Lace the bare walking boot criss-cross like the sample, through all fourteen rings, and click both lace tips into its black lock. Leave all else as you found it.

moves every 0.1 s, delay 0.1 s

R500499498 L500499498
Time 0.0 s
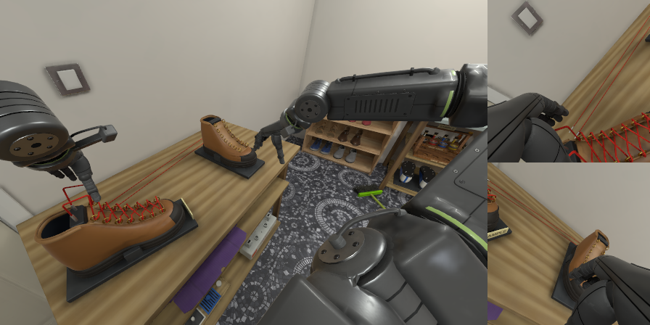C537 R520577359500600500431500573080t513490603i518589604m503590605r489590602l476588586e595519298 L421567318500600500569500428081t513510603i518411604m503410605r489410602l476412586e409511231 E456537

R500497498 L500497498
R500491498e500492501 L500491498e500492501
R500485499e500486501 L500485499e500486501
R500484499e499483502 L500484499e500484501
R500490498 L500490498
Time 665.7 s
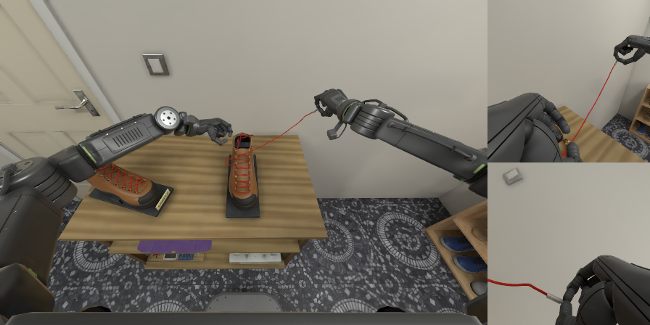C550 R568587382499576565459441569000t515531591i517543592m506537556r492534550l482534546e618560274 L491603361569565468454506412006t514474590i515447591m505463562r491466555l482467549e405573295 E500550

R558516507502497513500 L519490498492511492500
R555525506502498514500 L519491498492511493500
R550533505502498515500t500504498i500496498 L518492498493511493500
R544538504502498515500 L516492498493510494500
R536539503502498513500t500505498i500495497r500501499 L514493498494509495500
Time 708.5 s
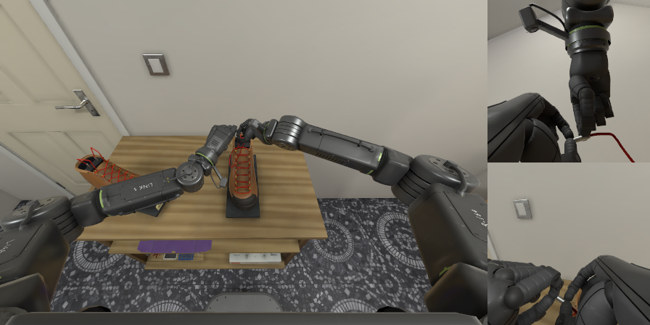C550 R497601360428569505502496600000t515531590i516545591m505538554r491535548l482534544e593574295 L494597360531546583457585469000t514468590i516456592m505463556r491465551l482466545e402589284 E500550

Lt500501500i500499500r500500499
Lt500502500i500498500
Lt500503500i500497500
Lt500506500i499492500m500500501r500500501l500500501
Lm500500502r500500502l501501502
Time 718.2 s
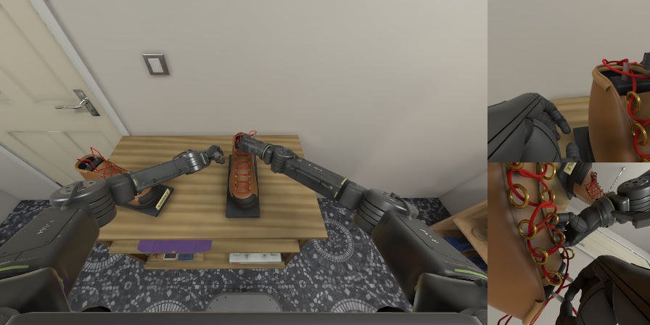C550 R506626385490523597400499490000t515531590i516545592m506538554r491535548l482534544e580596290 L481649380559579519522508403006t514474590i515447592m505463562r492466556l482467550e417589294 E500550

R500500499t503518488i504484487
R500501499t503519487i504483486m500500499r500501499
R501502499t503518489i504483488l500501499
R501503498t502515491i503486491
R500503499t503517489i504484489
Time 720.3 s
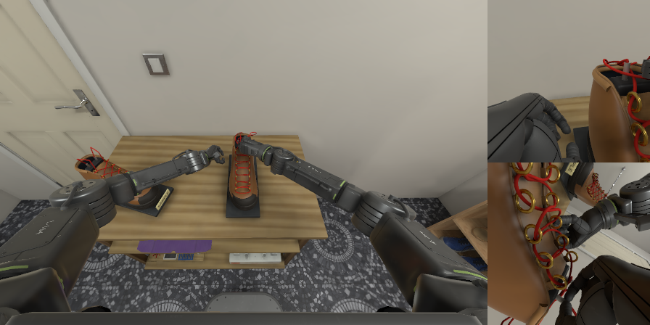C550 R506627384490523597400499490000t515531591i516545592m506538553r491536547l482535543e579598289 L481649380559579519522508403006t514474590i515447592m505463562r492466556l482467550e417589294 E500550

Rt500497500i500503500
Rt500495499i499508499m500499503r500500502l500499502
Rt500496500m500500505r500499503l501498503
Ri499504500m500500505r500498506l501498505
Rm500500505l500500503
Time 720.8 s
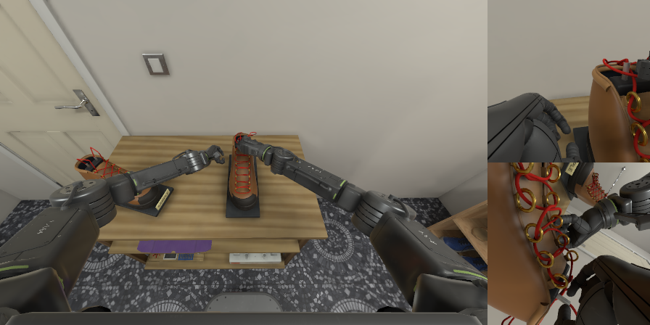C550 R506627385490523597400499490006t515526590i515553592m506537557r491535549l482534545e579598289 L481649380559579519522508403006t514474590i515447592m505463562r492466556l482467550e417589294 E500550

R500499499m500499504r500500503l500500503
Rr500500502
Rm500500502r500500502l500499502
Rl500500501
Rr500500501
hold
R500498499501500500500
R500497499503500500500
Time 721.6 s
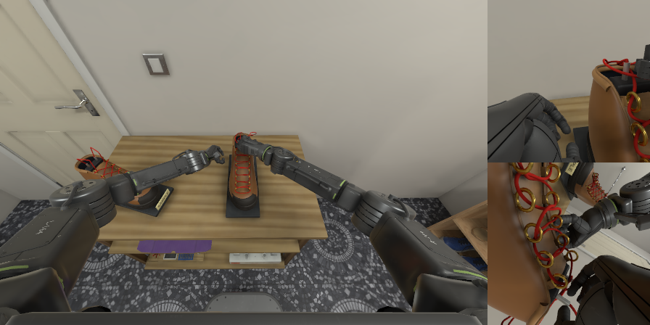C550 R506627385490523597400499490007t515525591i515553592m506537562r492534555l482533550e579598289 L481649380559579519522508403006t514474590i515447592m505463562r492466556l482467550e417589294 E500550

R500495499505500501500
R500494498507500501500
R500493498508500501500
R500493499509500500500
R501494499508500500500
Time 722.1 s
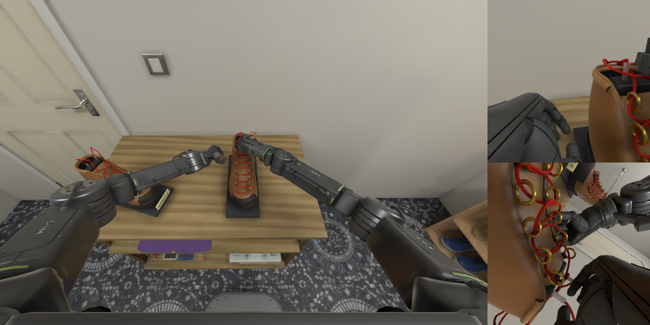C550 R506625385490515598401499490007t515525591i515553592m506537562r492534555l482533550e578602286 L481649380559579519522508403006t514474590i515447592m505463562r492466556l482467550e417589294 E500550

R501496499506500500500
hold
R501498499502500500500
hold
hold
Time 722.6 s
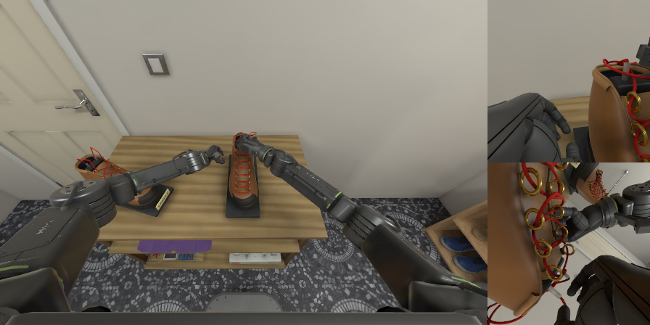C550 R506624385490507599401500490007t515525591i515553592m506537562r492534555l482533550e575605284 L481649380559579519522508403006t514474590i515447592m505463562r492466556l482467550e417589294 E500550

hold
R499501499t500504500i501494500
R499503499500501500500
R499503499i501494500
Rt500503499i501494499
Ri501494499
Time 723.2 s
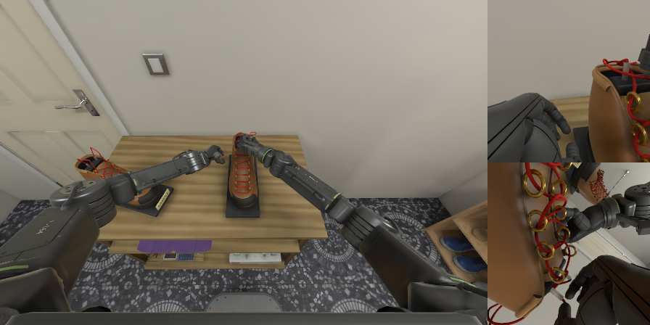C550 R505625385490507599400500490001t515529591i516548592m506537562r492534555l482533550e574606283 L481649380559579519522508403006t514474590i515447592m505463562r492466556l482467550e417589294 E500550

Rt499503500i500495499
Rt499503500i500496499
Rt500504500i501496498
Rt500505500i501496498
Rt500501500i500498499
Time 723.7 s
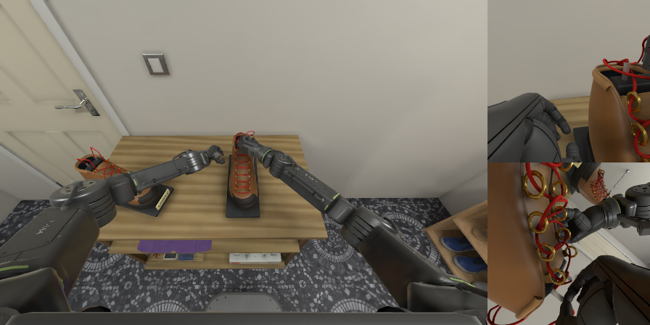C550 R505625385491507599400500491000t515532591i516543592m506537562r492534555l482533550e574606283 L481649380559579519522508403006t514474590i515447592m505463562r492466556l482467550e417589294 E500550

Rt500503498i500496498m500500499r500500499
Ri501496497m500500498r500500498l501500498
Ri501496497m500500497
Rr500500498
Rm500500497r500500498l500500498
hold
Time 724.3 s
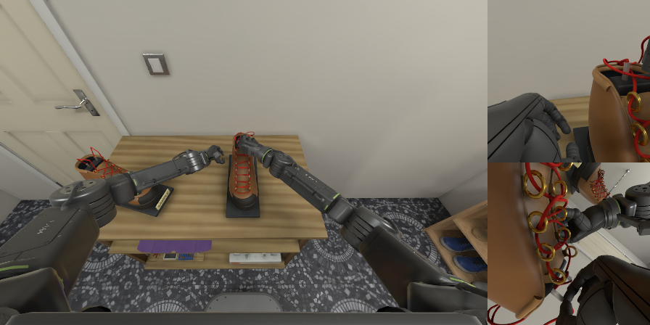C550 R505625385491507599400500491000t515532591i516543592m506537560r492534553l482533548e574606283 L481649380559579519522508403006t514474590i515447592m505463562r492466556l482467550e417589294 E500550

Rr500501498
Rt500505498i501495497r500501499
Rt501508496i502492495m500500499r500501499l500501499
Rt501510494i502490493m500500498r500501498l500501498
R501500499m500500497
R500501499r500500498l500501498
R500502498m500500498r500501498
R500503498t501510494m500501498
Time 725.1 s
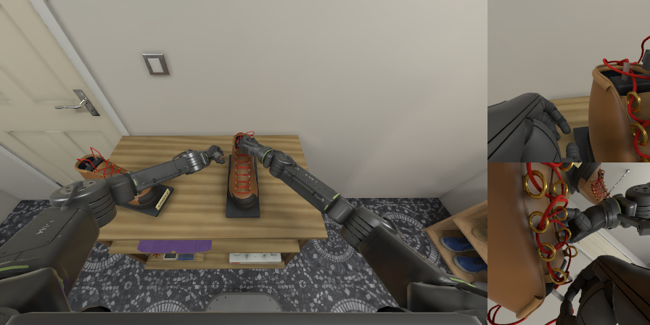C550 R505625385491507599400500491000t515532591i516543592m506537555r492535549l482534544e574606283 L481649380559579519522508403006t514474590i515447592m505463562r492466556l482467550e417589294 E500550

R501504499t502513493i503488492
R501505500t502514491i503486490
R501505500t503516490i504485488
R501505499t503518488i504483486
Rt503520486i504482484l500500499
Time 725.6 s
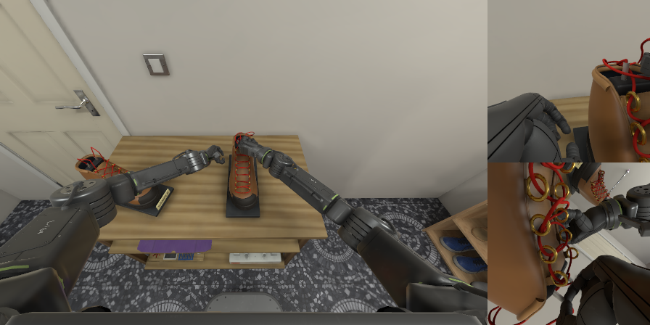C550 R505625385490507599400500490000t515532591i516543592m506538553r492536548l482535543e573607284 L481649381559579519522508403006t514474590i515447592m505463562r492466556l482467550e417589295 E500550

Rr500500499
hold
hold
R501503499
R501501499
R501499499
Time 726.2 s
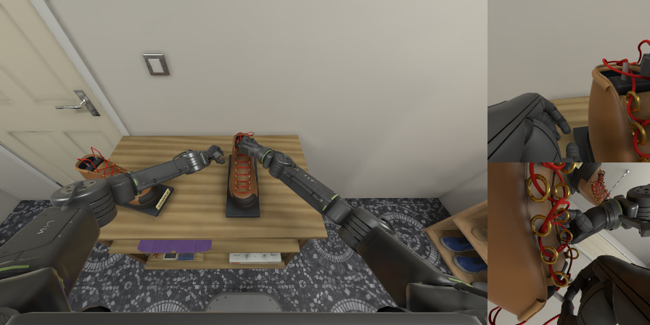C550 R505626386490507599400500490000t514533591i516543592m506538553r492536547l481535542e573607284 L481649381559579519522508403006t514474590i515447592m505463562r492466556l482467550e417589295 E500550

R501497499t504518487i504482485
R501497499t503516489i503484488
Ri504484487r500500501l501500501
Rt504517488i504483486
Rt504518488
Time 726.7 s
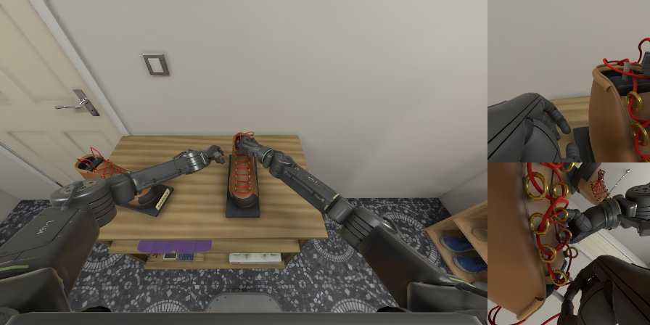C550 R505625385491507599400500491000t514533591i516543592m506538553r492536547l482535543e574606283 L481649380559579519522508403006t514474590i515447592m505463562r492466556l482467550e417589294 E500550

Rt504518487i504482485
Rt503515490i503486489r499500499
Rt502510494i502490493l500500499
R501498499t502509495i502490494
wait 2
Rt502508495i502492494l500500501
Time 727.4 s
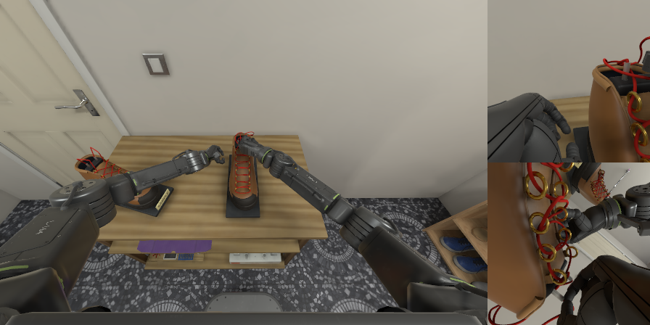C550 R505625385491507599400500491000t514533591i516542592m506538553r491536547l482535542e574606283 L481649380559579519522508403006t514474590i515447592m505463562r492466556l482467550e417589294 E500550

R501500499t501502497i500500497m500498503r501498502l501498502
Rt501496499i499508499m500500505r500499504l501499504
Rt501493500i499510500m500499506r500499505l500499504
Rt501493501i499510501l500499503
Rt500496501i499505501m500500502l500500502
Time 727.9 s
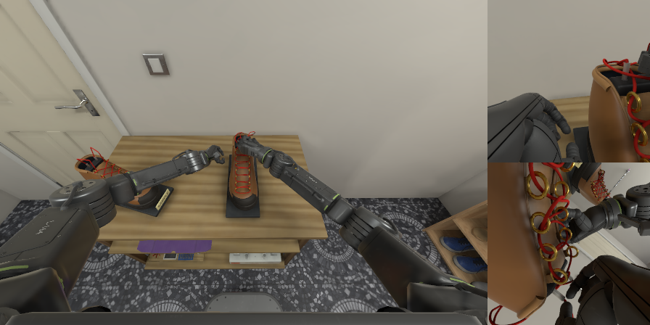C550 R506625385491507599400500491002t515528590i515550591m506536558r491534551l482533547e574607283 L481649380559579519522508403006t514474590i515447592m505463562r492466556l482467550e417589294 E500550

Ri500501501m499500504r500500502
R500499498l500500501
R500498495r500500502l500500501
R501498492l500500501
R502497489l501500501
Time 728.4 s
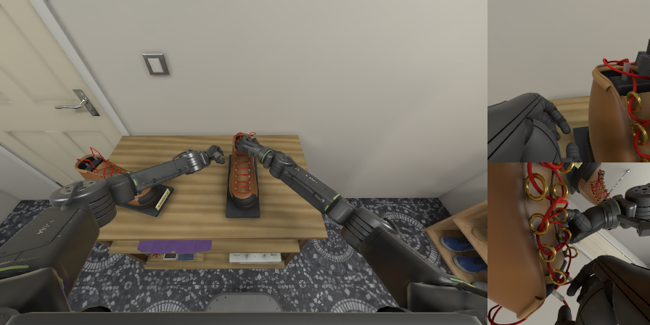C550 R506625384491507599400500491006t515526590i515553592m505536563r491534554l482533549e574606283 L481649380559579519522508403006t514474590i515447592m505463562r492466556l482467550e417589294 E500550

R502495487r500500501
R502492484
R502489482r500499501l500500501
R502487482
R502486483
